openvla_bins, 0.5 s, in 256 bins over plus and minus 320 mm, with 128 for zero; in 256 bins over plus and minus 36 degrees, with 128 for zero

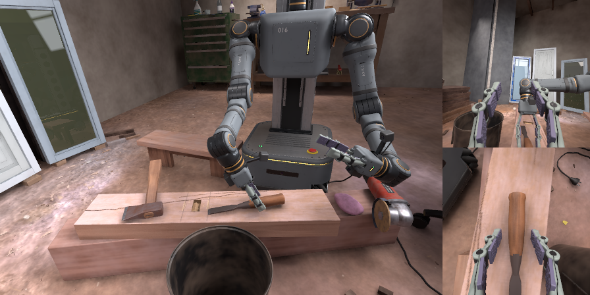R 117 166 766, 51 76 41, 10 42 -90, 56. L 282 -2 630, -92 -32 -24, -5 -50 86, 58. Camera 741, -5 -90 -43

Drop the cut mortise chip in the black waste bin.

98 116 132 130 123 160 254 128 128 128 128 128 128 139
